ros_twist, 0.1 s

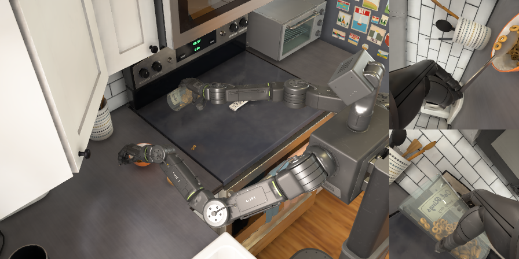R 756 113 188, 57 -1 -82, 82 7 57, 76, tips 13 -6 104, 17 84 105, 3 82 107, -11 83 103, -23 89 85. L 676 498 120, 37 51 -78, -91 2 -41, 0, tips 13 -32 104, 18 -43 106, 4 -43 104, -11 -40 101, -23 -40 92. Camera -360 982 1293, 57 -46 -68, -66 -75 -4

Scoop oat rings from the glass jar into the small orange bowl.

right_twist: {linear: {x: 0.000, y: 0.000, z: 0.000}, angular: {x: 0.00, y: 0.00, z: 0.00}}
right_gripper: {position: 0.061}
right_thumb: {thumb_x: 0.000, thumb_y: 0.000, thumb_z: 0.000}
right_index: {index_x: 0.000, index_y: 0.000, index_z: 0.000}
right_middle: {middle_x: 0.000, middle_y: 0.000, middle_z: 0.000}
right_ring: {ring_x: 0.000, ring_y: 0.000, ring_z: 0.000}
right_little: {little_x: 0.000, little_y: 0.000, little_z: 0.000}
left_twist: {linear: {x: 0.000, y: 0.000, z: 0.000}, angular: {x: 0.00, y: 0.00, z: 0.00}}
left_gripper: {position: 0.000}
left_thumb: {thumb_x: 0.000, thumb_y: 0.000, thumb_z: 0.000}
left_index: {index_x: 0.000, index_y: 0.000, index_z: 0.000}
left_middle: {middle_x: 0.000, middle_y: 0.000, middle_z: 0.000}
left_ring: {ring_x: 0.000, ring_y: 0.000, ring_z: 0.000}
left_little: {little_x: 0.000, little_y: 0.000, little_z: 0.000}
